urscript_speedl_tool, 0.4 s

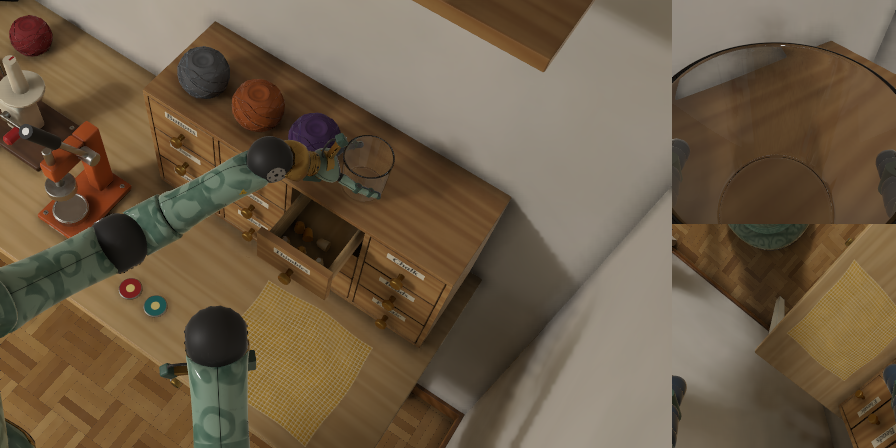R -56 940 279, 0 100 0, -19 0 98, 83, tips 0 -50 96, 0 49 97. L 139 1012 655, 87 43 23, 26 0 -97, 83, tips 0 49 97, 0 -49 97. Camera 1361, 8 87 48, 100 -9 0

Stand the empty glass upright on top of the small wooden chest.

speedl(in_tool([0.000, 0.000, 0.000, 0.00, 0.00, 0.00]), a=5) # right
rq_move(0) # right
set_thumb([0.000, 0.000, 0.000]) # right
set_index([0.000, 0.000, 0.000]) # right
speedl(in_tool([0.007, 0.001, -0.027, 0.01, 0.00, 0.02]), a=5) # left
rq_move(0) # left
set_thumb([0.000, -0.003, 0.000]) # left
set_index([0.000, 0.000, 0.000]) # left
